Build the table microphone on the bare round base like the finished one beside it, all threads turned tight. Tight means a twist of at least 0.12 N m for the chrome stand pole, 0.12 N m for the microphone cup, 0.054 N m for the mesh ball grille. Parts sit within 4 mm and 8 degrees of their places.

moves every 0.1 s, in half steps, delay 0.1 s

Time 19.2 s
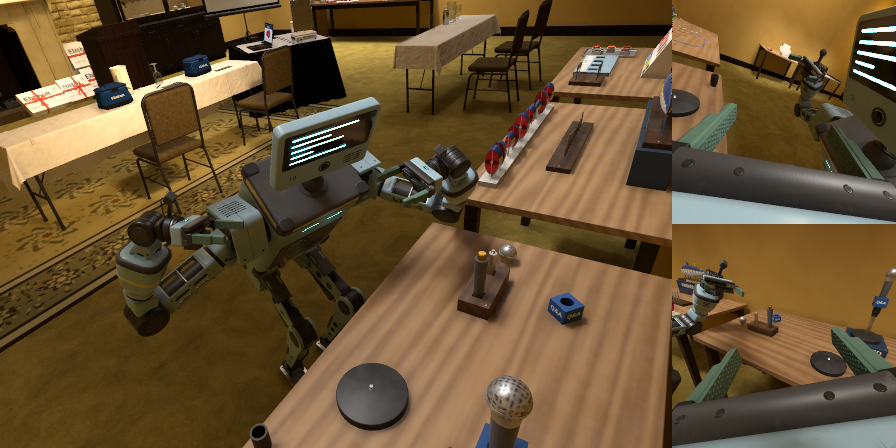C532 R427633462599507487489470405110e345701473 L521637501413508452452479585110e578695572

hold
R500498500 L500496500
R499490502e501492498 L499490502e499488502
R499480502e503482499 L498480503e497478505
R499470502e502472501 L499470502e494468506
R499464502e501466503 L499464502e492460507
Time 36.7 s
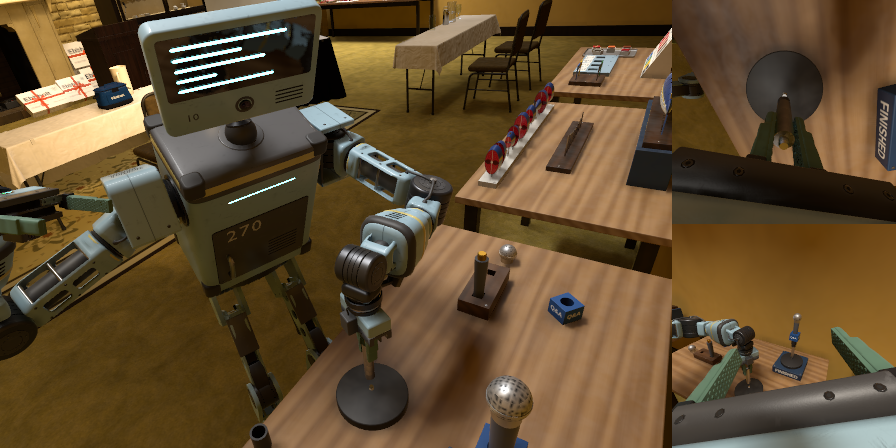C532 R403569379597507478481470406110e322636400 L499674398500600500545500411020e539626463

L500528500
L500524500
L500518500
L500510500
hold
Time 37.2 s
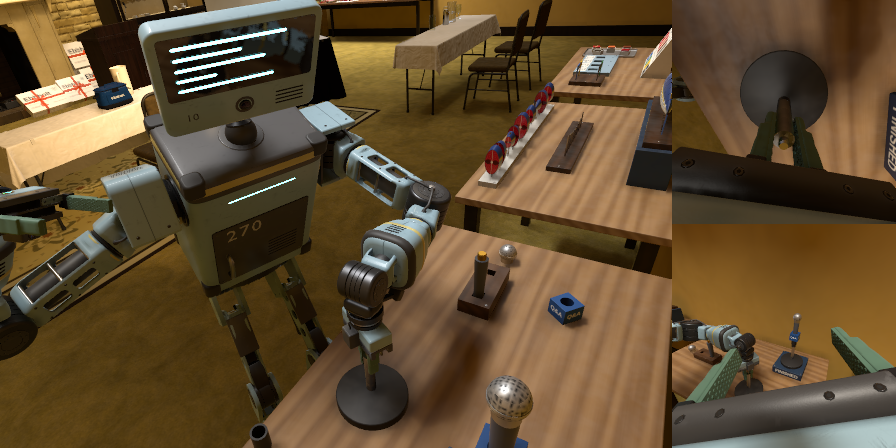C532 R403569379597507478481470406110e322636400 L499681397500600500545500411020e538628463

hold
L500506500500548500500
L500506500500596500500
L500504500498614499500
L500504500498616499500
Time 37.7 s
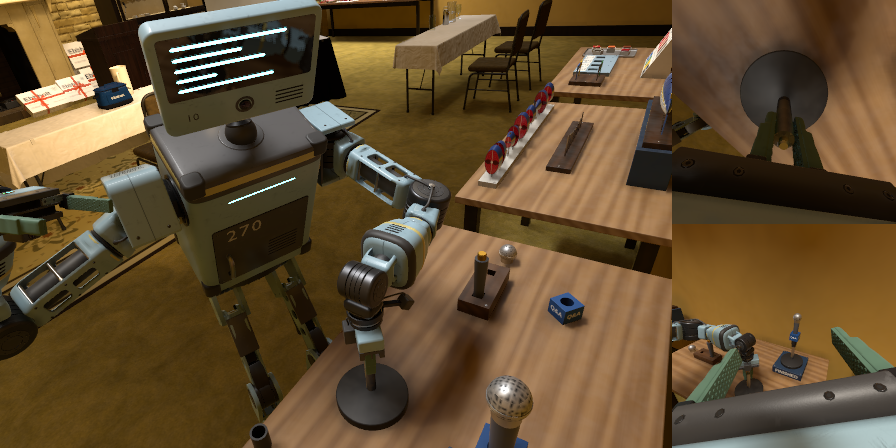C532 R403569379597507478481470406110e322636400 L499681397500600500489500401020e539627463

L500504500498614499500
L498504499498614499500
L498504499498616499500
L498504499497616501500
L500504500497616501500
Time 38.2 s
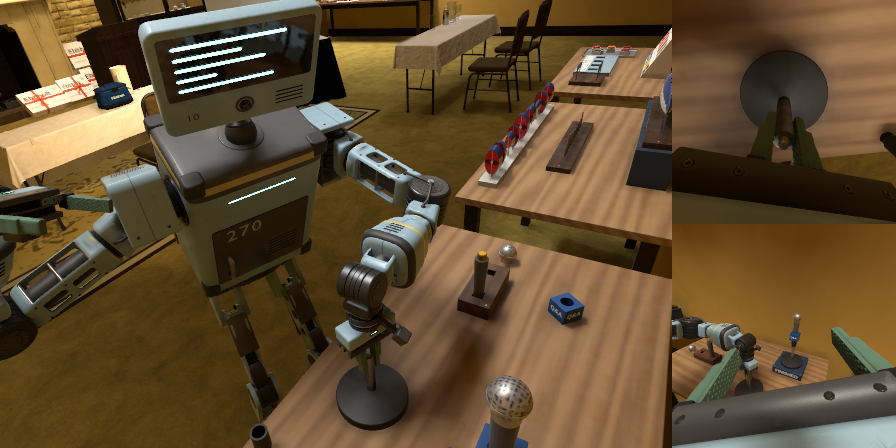C532 R403569379597507478481470406110e322636400 L498681397500600501407501462020e539624462

L499504502497616501500
L499504502497616501500
L499504502497616501500
L499504502497616501500
L499504502498616503500
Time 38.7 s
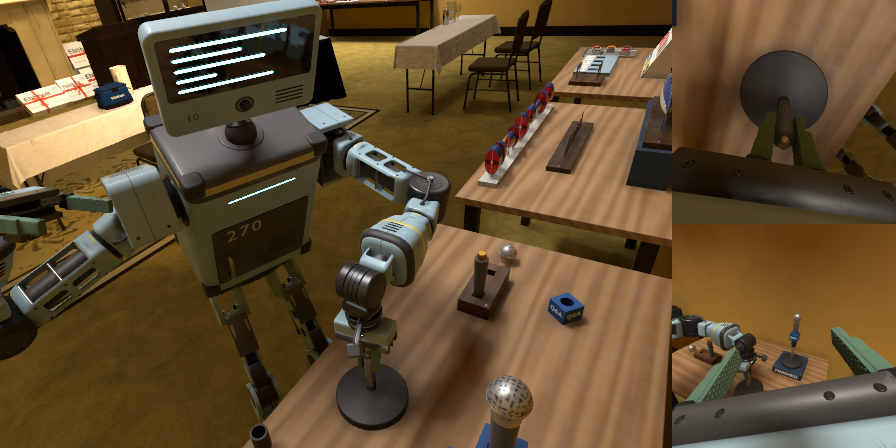C532 R403569379597507478481470406110e322636400 L498681397501600501424501565020e539622462

L499504502498616503500
L499504502499616502500
L499504502499616502500
L499504502499616502500
L502504501499616502500
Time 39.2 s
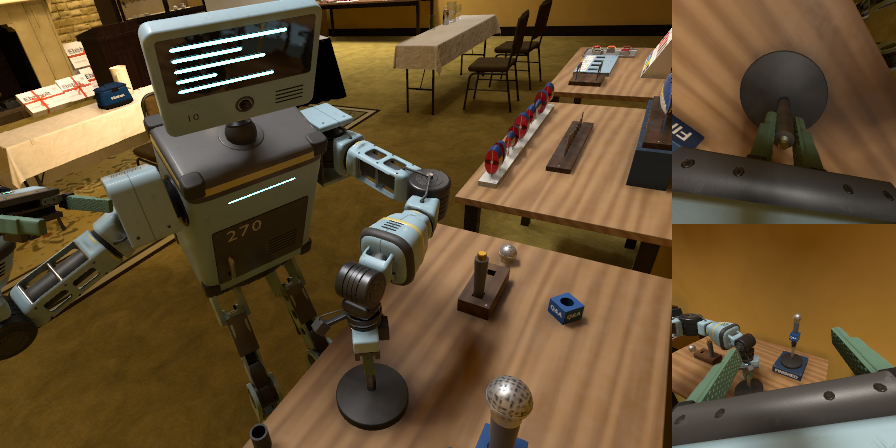C532 R403569379597507478481470406110e322636400 L498681397501600500522500598020e539620462

L502504501499614502500
L502504501499614502500e503490502
L500502500499616502500
L500502500499616502500
L500502500499616502500
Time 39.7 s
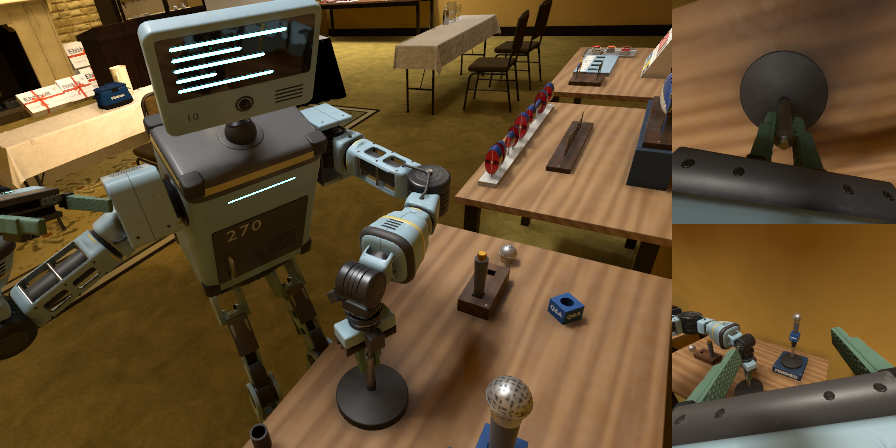C532 R403569379597507478481470406110e322636400 L498681398501600500597499526020e540618462

L500502500500614500500
L500502500500606500500
L500502500500566500500
L500502500500524500500
hold
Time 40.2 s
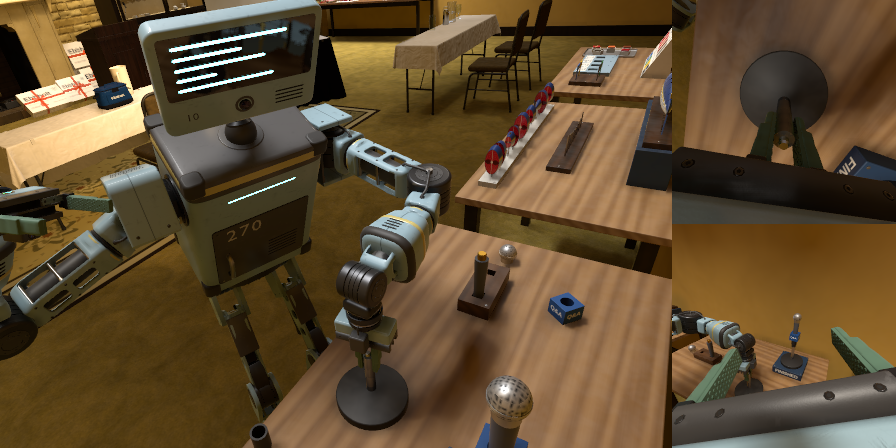C532 R403569379597507478481470406110e322636400 L499681398501600500589499454020e540617462

hold
L500504500502498501514
hold
L500500500500500500500
hold
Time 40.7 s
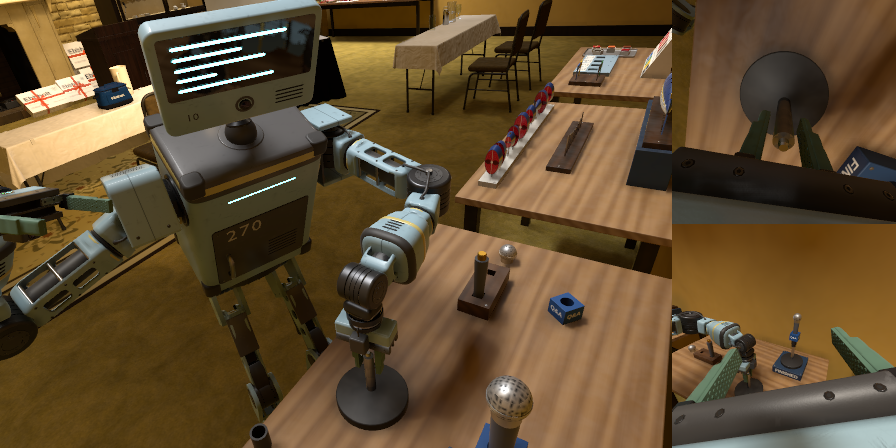C532 R403569379597507478481470406110e322636400 L499681398500600500589500454034e540618462

L500498500500492500500
L501500498500452500500
L498500499500410500500
L498500499500390500500
L500500500500384500500
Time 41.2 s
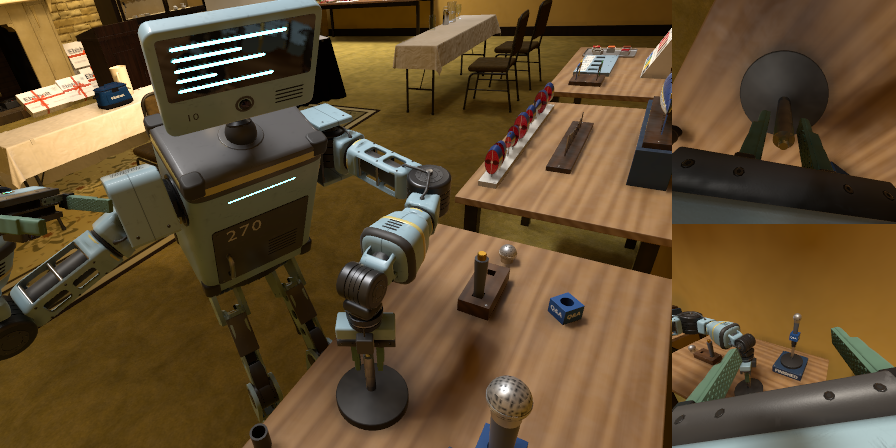C532 R403569379597507478481470406110e322636400 L498681397500600500600500509034e539618462

L500502500502382501500
L500502500502382501500
L500500500500382500500
L500500500500384500500e502498501
L500500500500384500500
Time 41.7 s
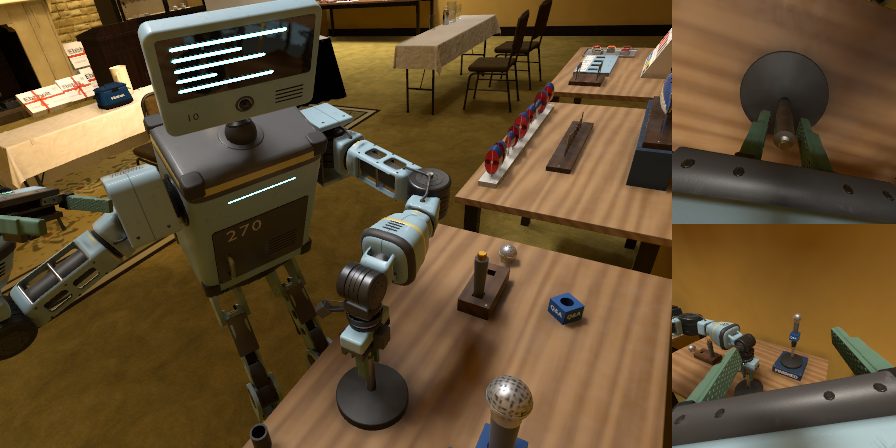C532 R403569379597507478481470406110e322636400 L498681397500600500535500594034e539619462

L500500500500382500500
L500500500500382500500
L502500501502382501500
L500500500502382501500
L500500500500382500500
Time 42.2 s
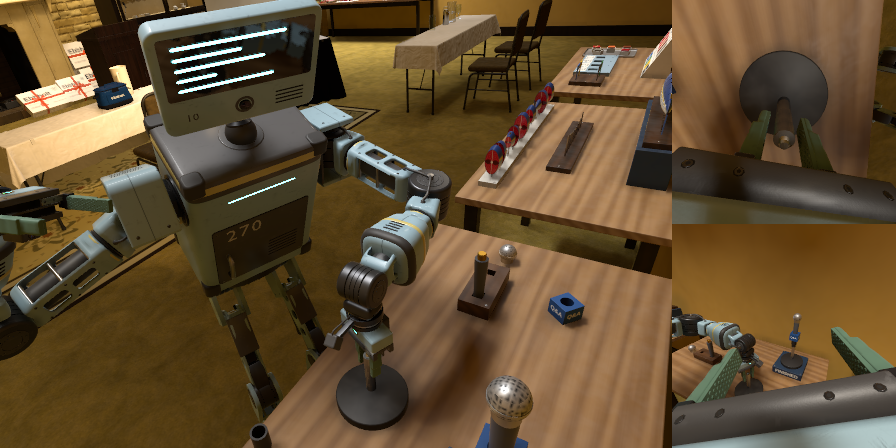C532 R403569379597507478481470406110e322636400 L499681397500600500431500572034e539621463

L500500500500384500500
L500500500500384500500
L500500500500382500500
L499500502502382501500
L500502500502382501500
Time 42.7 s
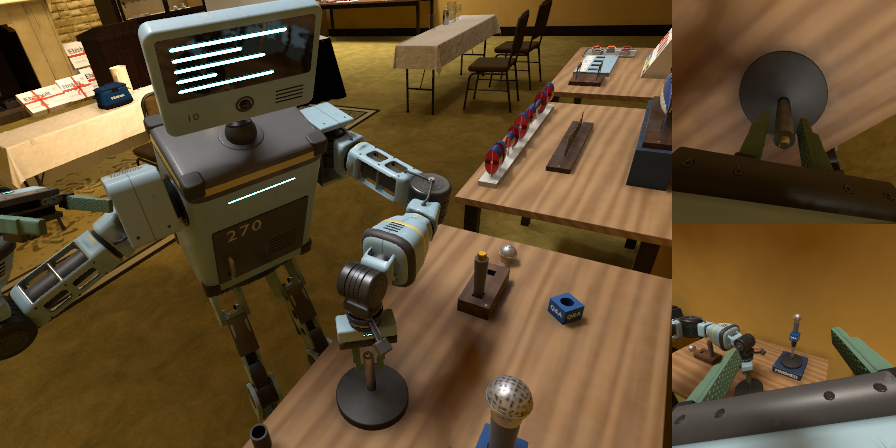C532 R403569379597507478481470406110e322636400 L498681398500600500405500470034e539624463

L501500498500382500500
L500500500500382500500
L499500502502384501500
L500500500502384501500
L500500500503382499500e498504499
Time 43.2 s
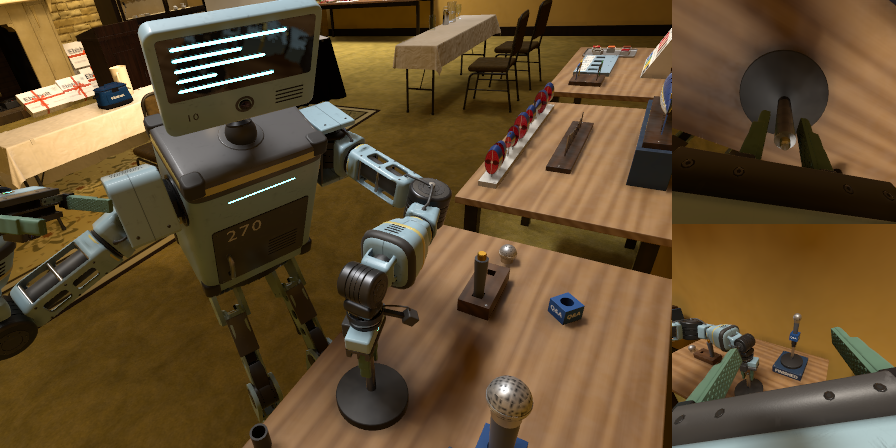C532 R403569379597507478481470406110e322636400 L498681397500600500496500400034e539627463

L500500500503382499500
L500500500500388500476
L500500500500428500500
L500502500500474500500
L500500500500496500500
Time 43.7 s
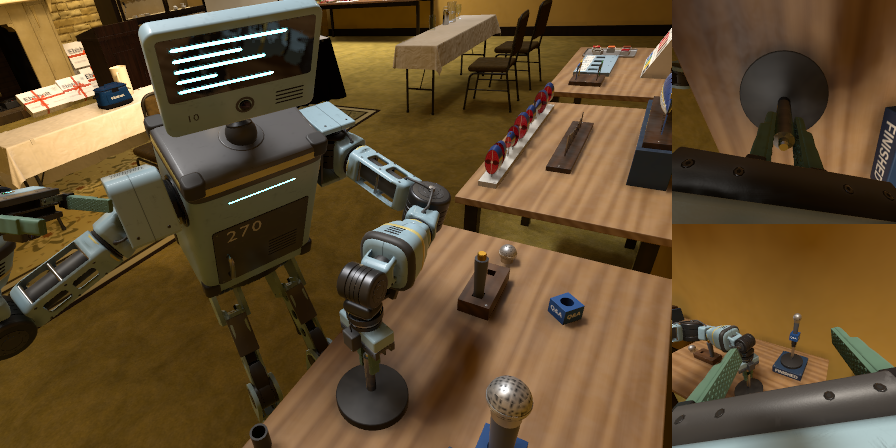C532 R403569379597507478481470406110e322636400 L498681398500600500558500419020e538629463

L500500500500506500500
L500500500500544500500
L500500500500590500500
L500500500500612500500
L500500500498618499500
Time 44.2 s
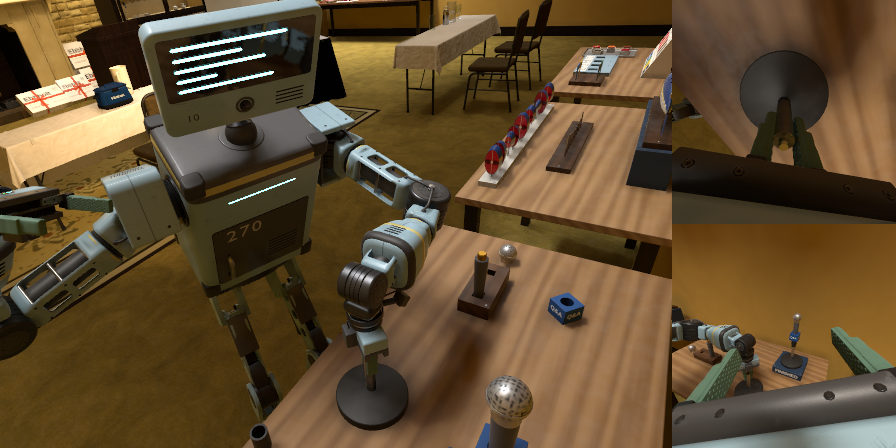C532 R403569379597507478481470406110e322636400 L499681397500600500506500400020e539627463

L500500500498618499500
L500500500498618499500
L500500500497618501500
L499500502497618501500
L499500502497618501500
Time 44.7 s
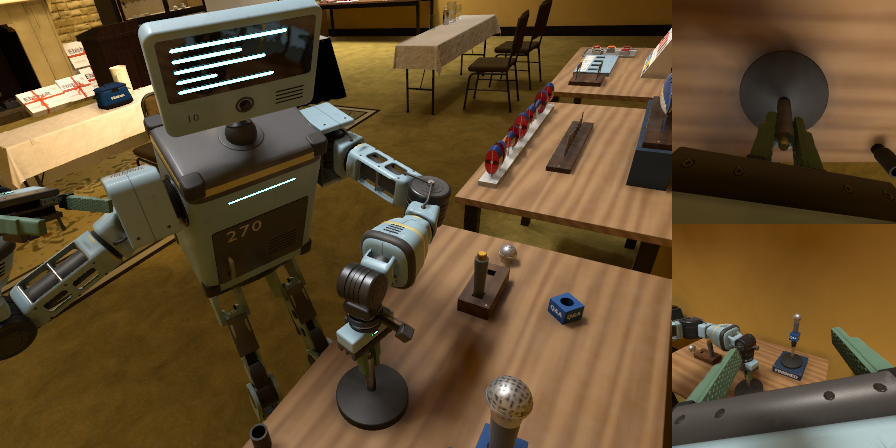C532 R403569379597507478481470406110e322636400 L498681397501600501413501452020e539624463

L499500502499616502500
L499500502499616502500
L499500502499618502500
L499500502499618502500
L499500502499618502500
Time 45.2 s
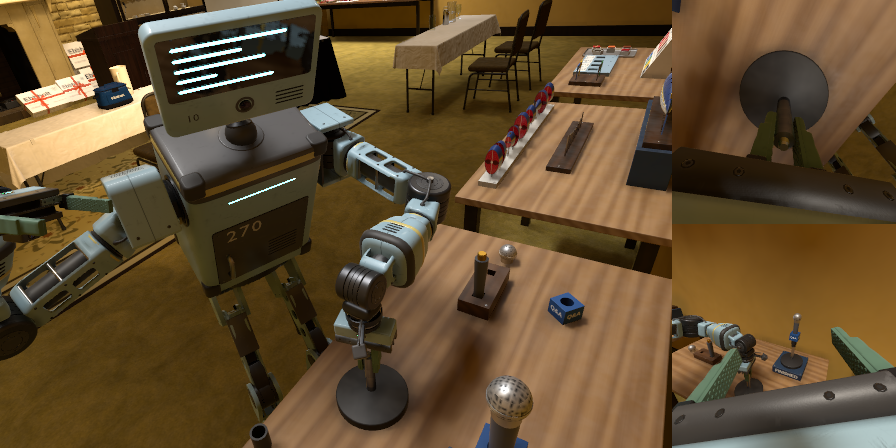C532 R403569379597507478481470406110e322636400 L498682397501600501418501557020e539622462

L499500502499618502500
L500500500499618502500
L500500500499618502500
L500500500499618502500
L500500500499616502500e503488502
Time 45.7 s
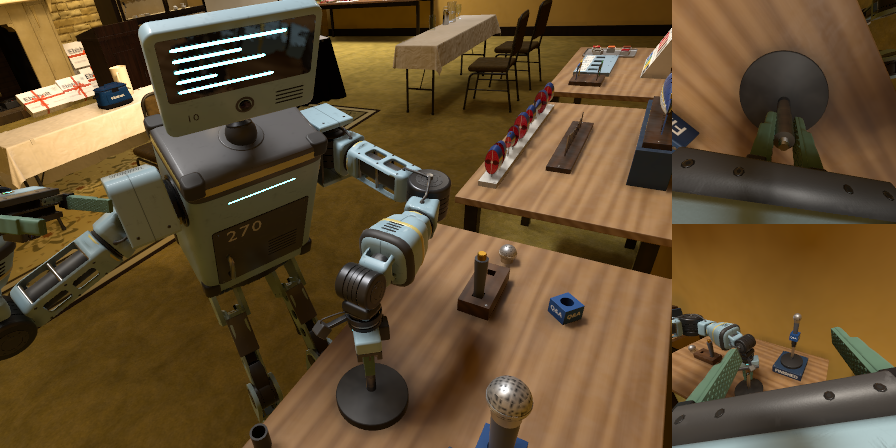C532 R403569379597507478481470406110e322636400 L498682397501600500515500599020e539620462

L500500500499616502500
L500500500499618502500
L500500500499618502500
L500500500499618502500
L500500500500618500500
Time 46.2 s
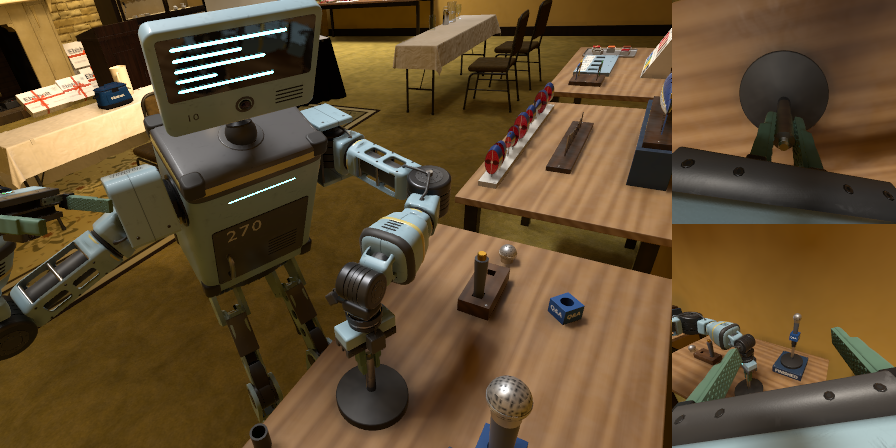C532 R403569379597507478481470406110e322636400 L498682398501600500595499530020e540618462

L500500500500618500500
L500500500500612500500
L500500500500572500500
L498500499500526500500
hold
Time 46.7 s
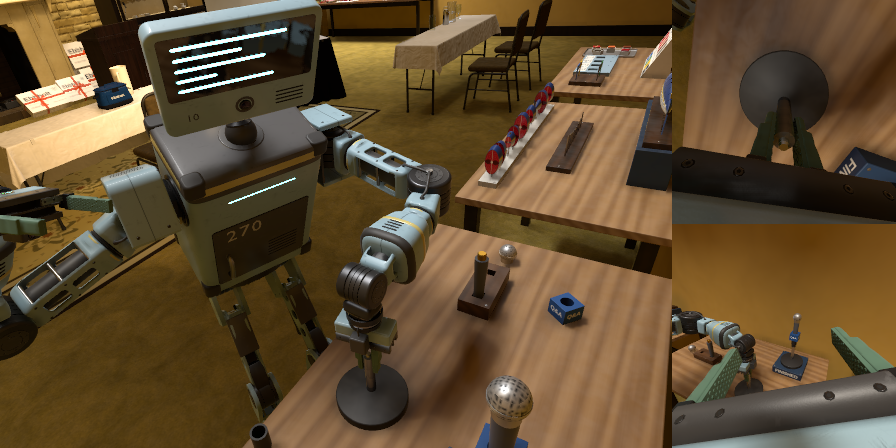C532 R403569379597507478481470406110e322636400 L499682398501600500589499455020e540618462

hold
L500500500500500500514
hold
hold
hold
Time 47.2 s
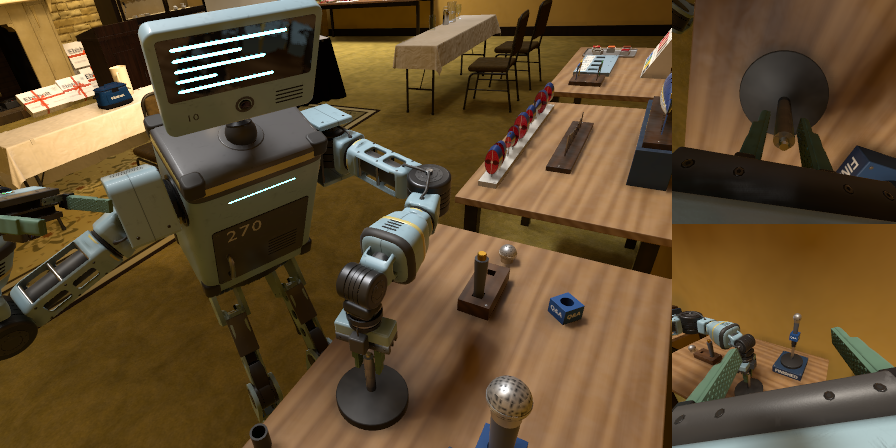C532 R403569379597507478481470406110e322636400 L498682398501600500589499455034e540618462

L500500500500478500500
L500500500502432501500
L500500500502396501500
L500500500500384500500
L500500500500382500500
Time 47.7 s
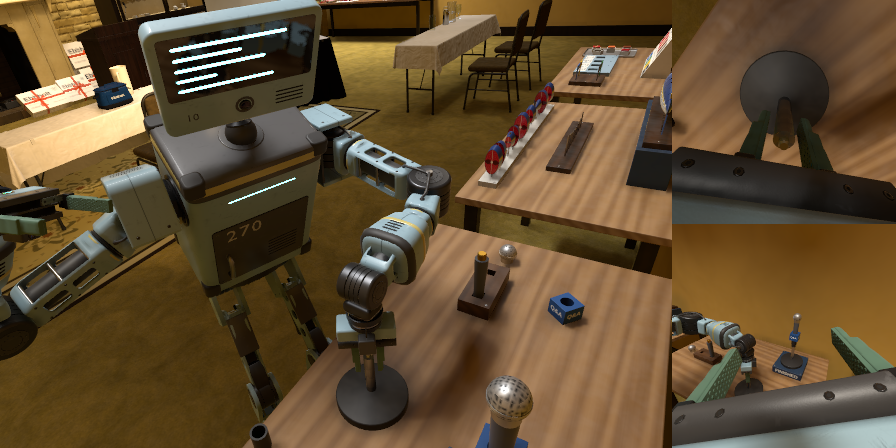C532 R403569379597507478481470406110e322636400 L498682397500600500595500531034e540619462

L500500500502382501500e500500500
L500500500502382501500
L500500500500384500500
L500500500500384500500
L500500500500382500500
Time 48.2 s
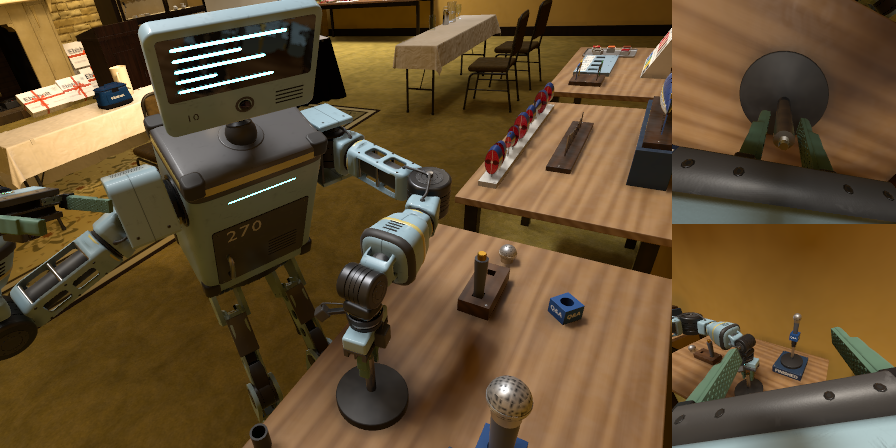C532 R403569379597507478481470406110e322636400 L498682397500600500525500597034e540620462

L500500500500382500500
L500500500500382500500
L500500500502382501500
L500500500502382501500
L500502500500384500500
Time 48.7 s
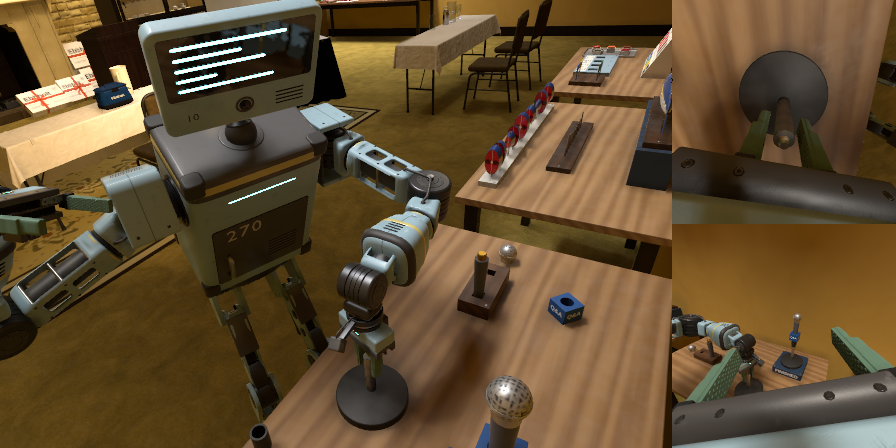C532 R403569379597507478481470406110e322636400 L498682397500600500417500555034e539622463

L500500500500384500500
L500500500500382500500
L500500500502382501500
L500500500502384501500e498502499
L500500500500382500500
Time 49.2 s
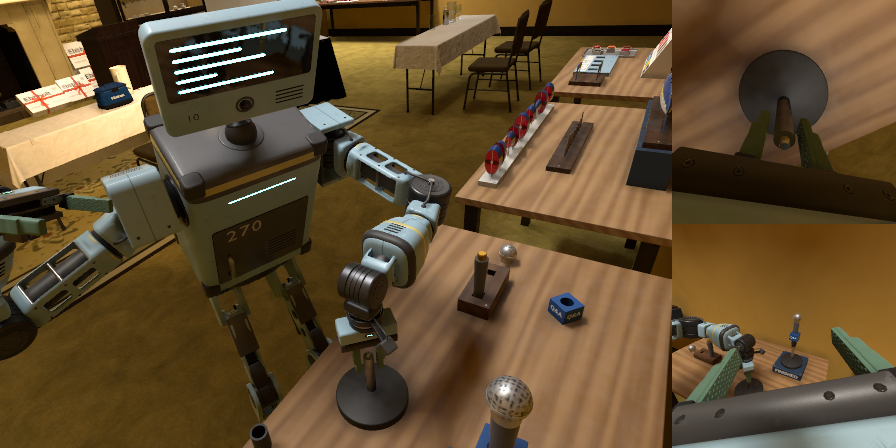C532 R403569379597507478481470406110e322636400 L498682397500600500408500460034e539624463

L500500500500382500500
L500500500502382501500
L500500500503382499500
L500502500503384499500
L500500500500384500500
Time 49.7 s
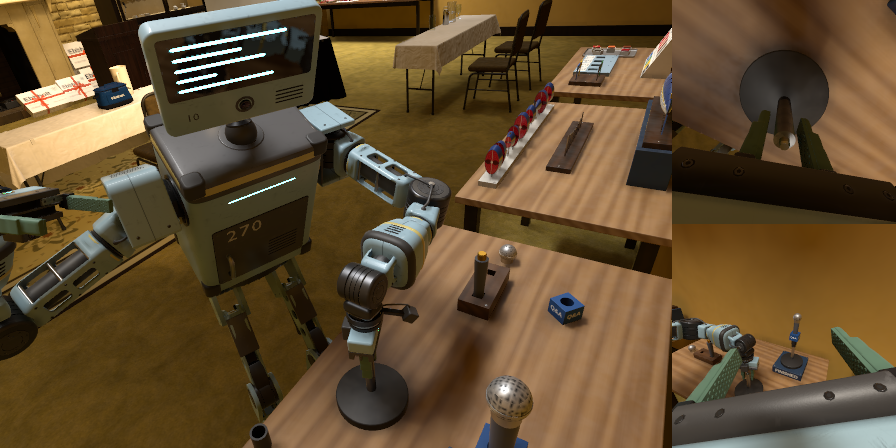C532 R403569379597507478481470406110e322636400 L498682397500600500496500400034e539627463

L500500500500382500500
L502500501500404500476
L500500500500452500500
hold
hold
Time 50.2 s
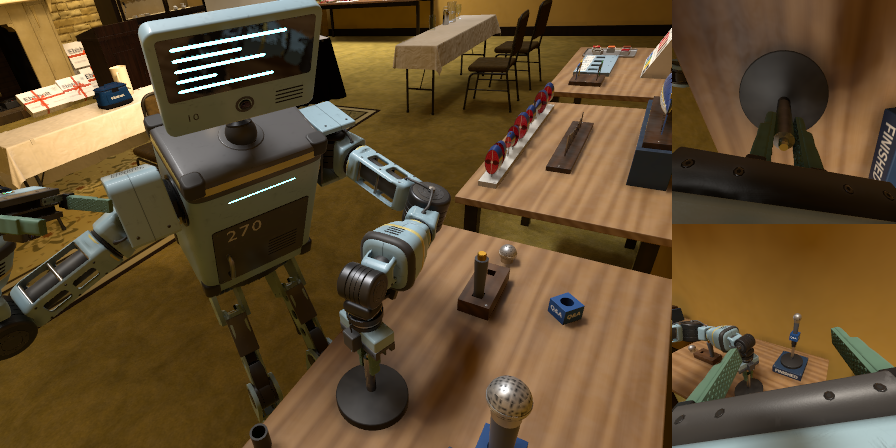C532 R403569379597507478481470406110e322636400 L498682397500600500558500419020e538629464

L500500500500500500500
hold
L500500500500522500500
L500500500500570500500
L500500500500604500500
L500500500500616500500
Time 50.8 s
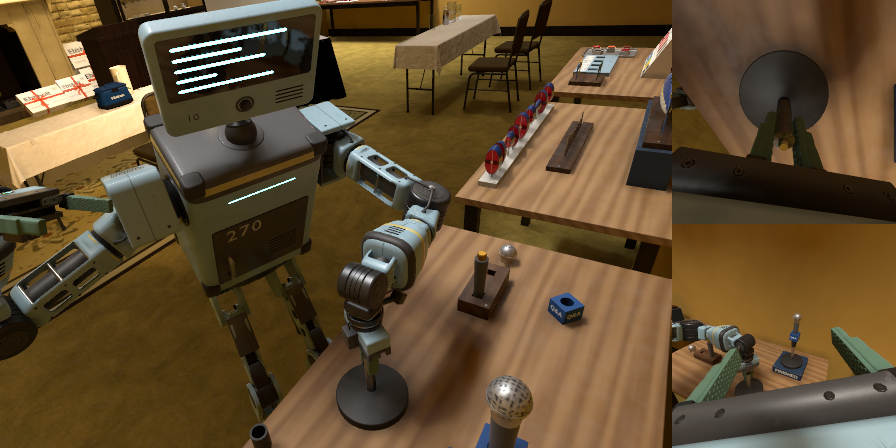C532 R403569379597507478481470406110e322636400 L499682397500600500516500401020e539628463

L500500500500618500500
L499500502498618499500
L499500502498618499500
L499500502498618499500
L499500502498616499500
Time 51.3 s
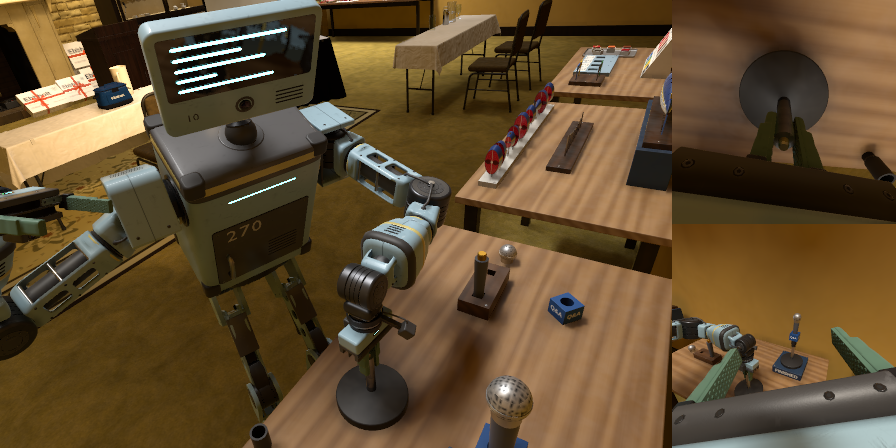C532 R403569379597507478481470406110e322636400 L498682397500600501418501442020e539625463

L499500502497616501500
L499500502497618501500
L499500502497618501500
L499500502497618501500
L499500502499618502500
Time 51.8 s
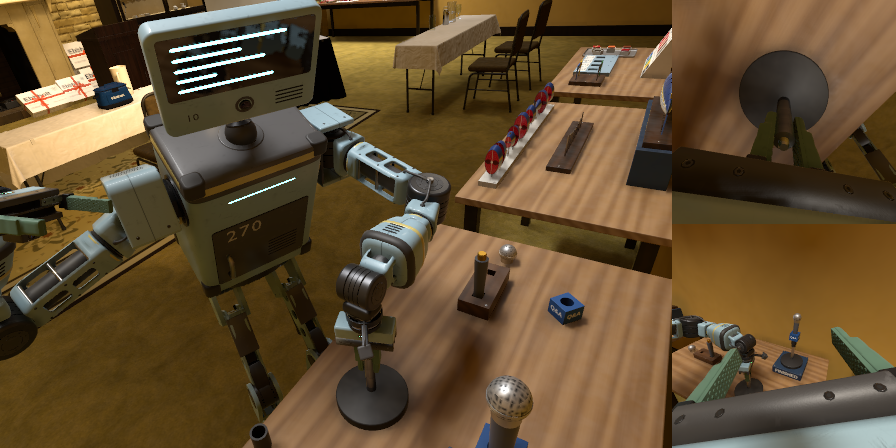C532 R403569379597507478481470406110e322636400 L498682397501600501418500557020e539622462

L499500502499618502500
L502500501499618502500
L502500501499618502500e505488503
L502500501499618502500
L500500500499618502500
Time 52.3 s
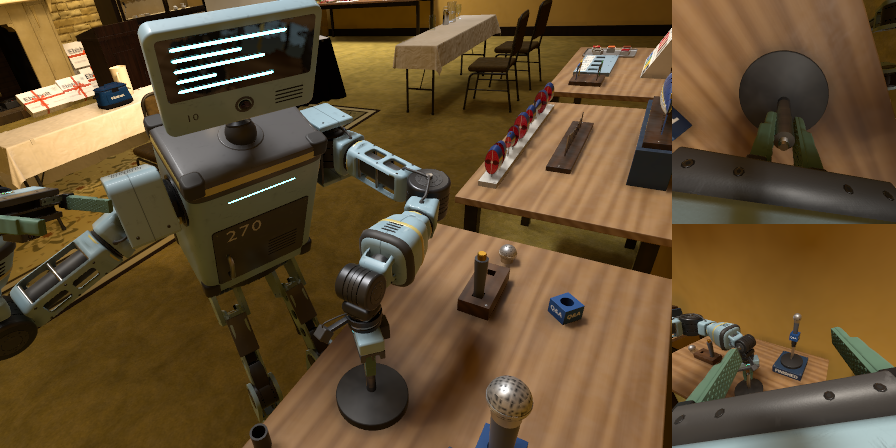C532 R403569379597507478481470406110e322636400 L498682397501600500504500600020e539620462

L500500500499616502500
L500500500499616502500
L500500500499618502500
L500500500501618503500
L500500500501618503500
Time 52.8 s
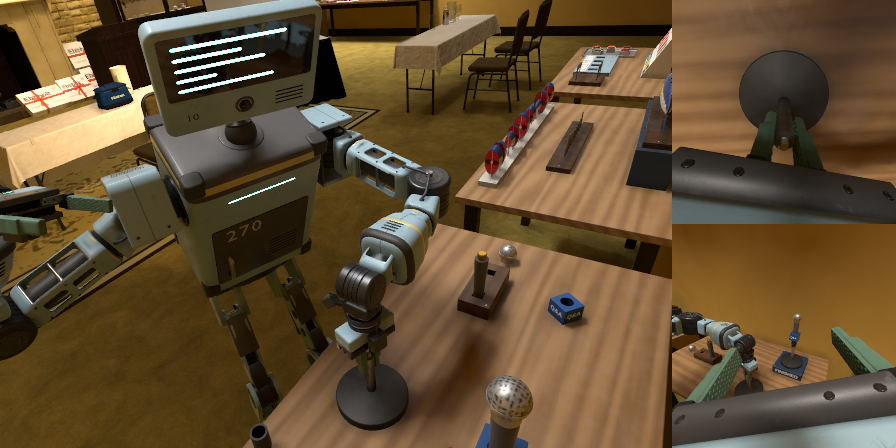C532 R403569379597507478481470406110e322636400 L498682398501600500592499540020e539619462

L500500500499618502500
L500500500500618500500
L498500499502596501500
L498500499502548501500
hold
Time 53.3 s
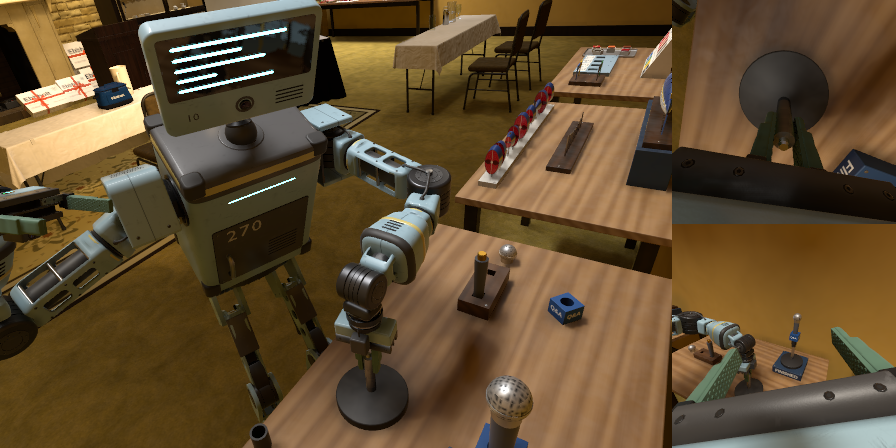C532 R403569379597507478481470406110e322636400 L499682398501600500589499455020e540618462

hold
L498500499500500500514
hold
L500500500502500501500
hold
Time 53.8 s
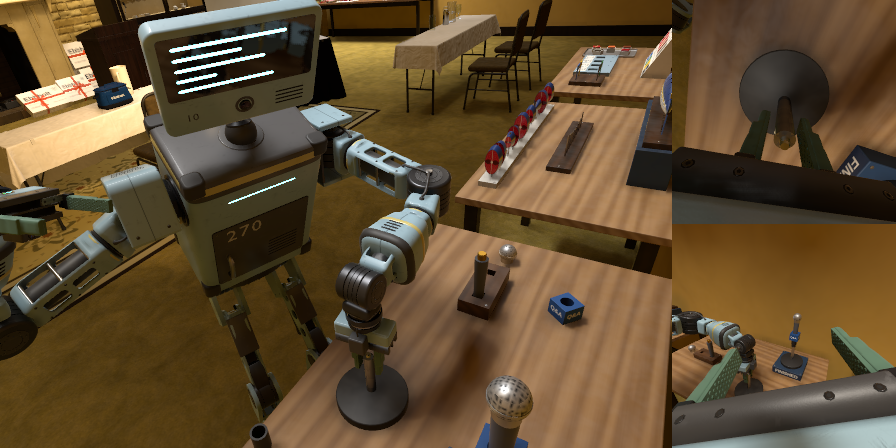C532 R403569379597507478481470406110e322636400 L498682397501600500589499454034e539618462

L500500500500494500500
L500500500500454500500
L500500500500410500500
L502500501502388501500e500498500
L502500501502384501500
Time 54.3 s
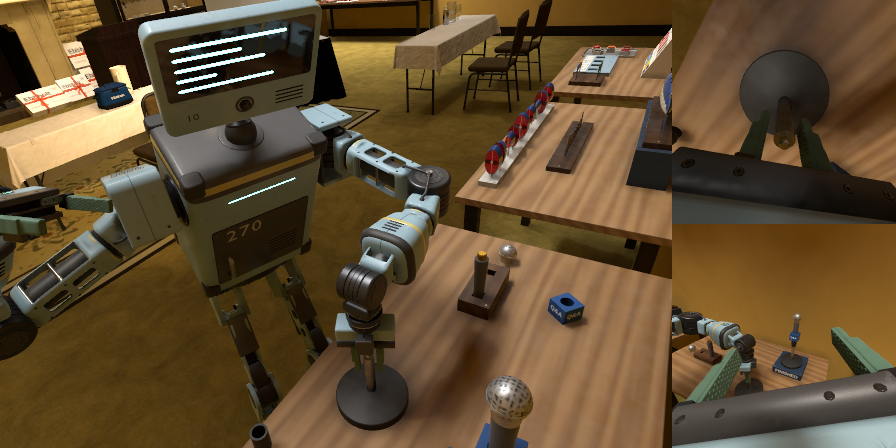C532 R403569379597507478481470406110e322636400 L498682398500600500600500509034e539618462

L500500500500382500500
L500502500500382500500
L500500500500382500500
L500500500502382501500
L500500500502384501500
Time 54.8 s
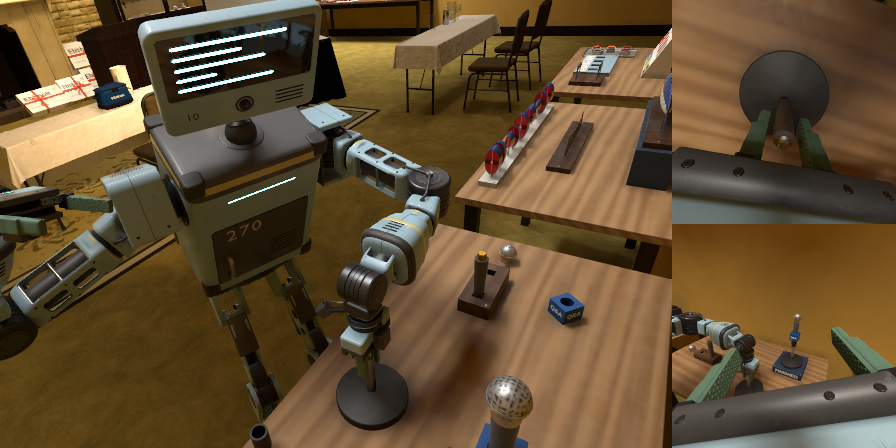C532 R403569379597507478481470406110e322636400 L498682398500600500535500594034e539620462

L500500500500384500500
L500500500500382500500
L500500500500382500500
L500500500500382500500
L500500500502382501500
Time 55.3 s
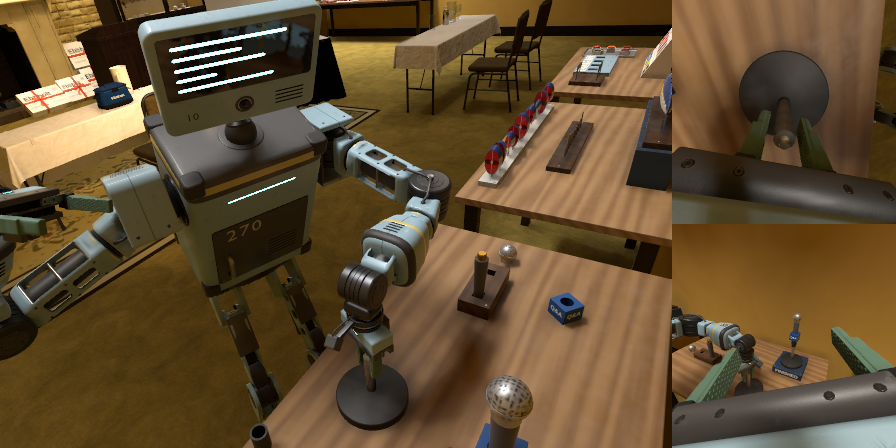C532 R403569379597507478481470406110e322636400 L498682397500600500431500573034e539622463

L500500500502382501500
L500500500500384500500
L500500500500384500500e500502500
L500500500502382501500
L500500500502382501500
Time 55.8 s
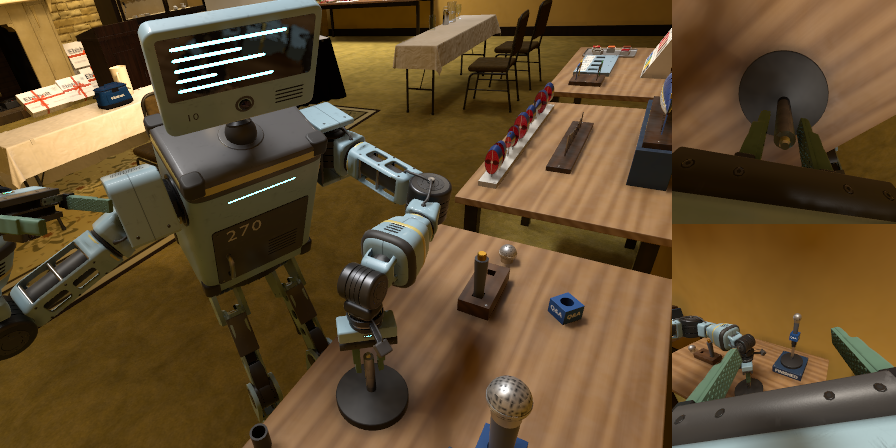C532 R403569379597507478481470406110e322636400 L499682397500600500405500470034e539623463

L499502502503382499500
L500500500501382498500
L500500500500384500500
L500500500500384500500
L500500500500382500500
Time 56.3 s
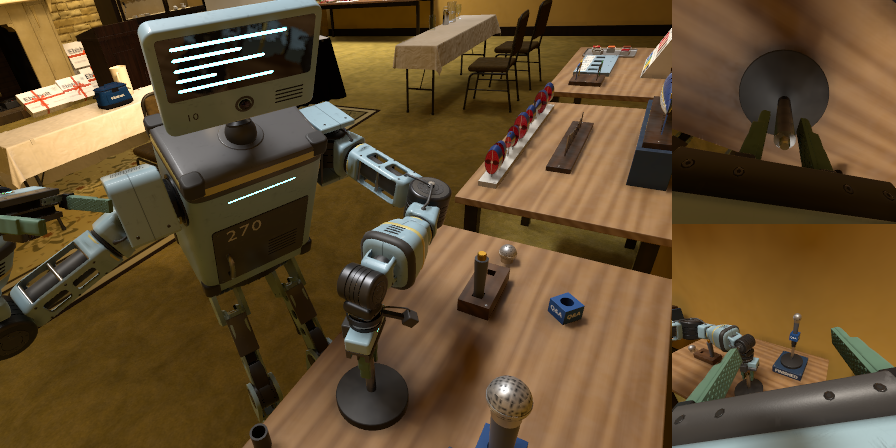C532 R403569379597507478481470406110e322636400 L498682397500600500496500400034e539627463

L500500500502382501500
L500500500502388501476
L500500500500428500500
L500500500500474500500
hold
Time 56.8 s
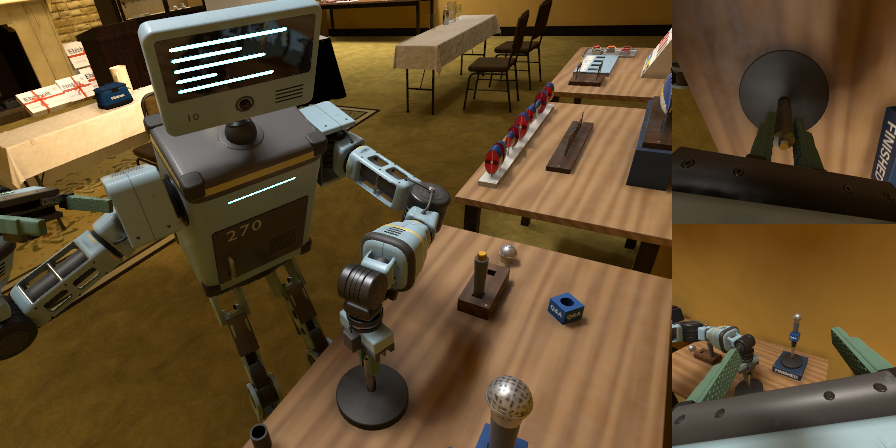C532 R403569379597507478481470406110e322636400 L498682397500600500558500419020e538629464

L500500500500504500500
L500500500500544500500
L500500500500592500500
L500500500500614500500
L500500500498616499500
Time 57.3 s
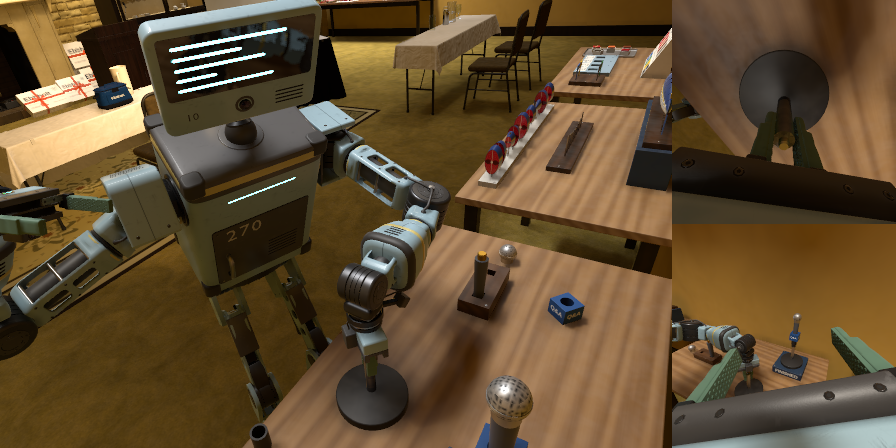C532 R403569379597507478481470406110e322636400 L498682397500600500494500400020e538628463

L500500500498616499500
L500500500498618499500
L500500500498618499500
L500500500497618501500
L500500500497618501500e504484500
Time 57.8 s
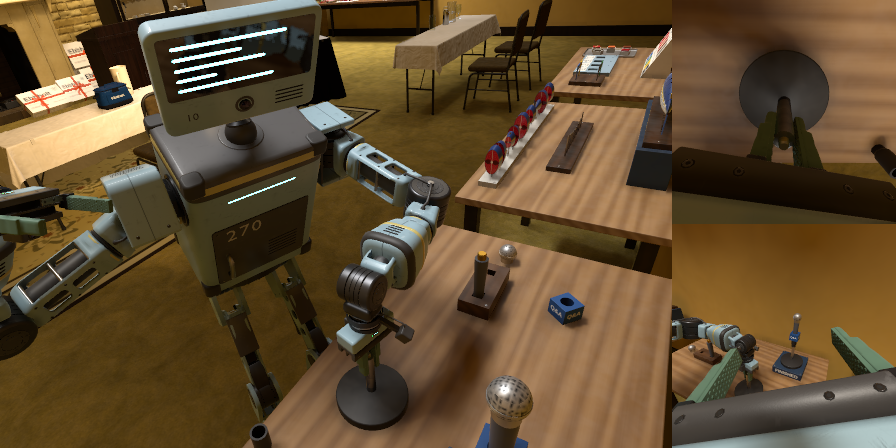C532 R403569379597507478481470406110e322636400 L498682397500600501413501451020e539625463

L500500500497618501500
L500500500497618501500
L500500500497618501500
L500500500499618502500
L500500500499616502500
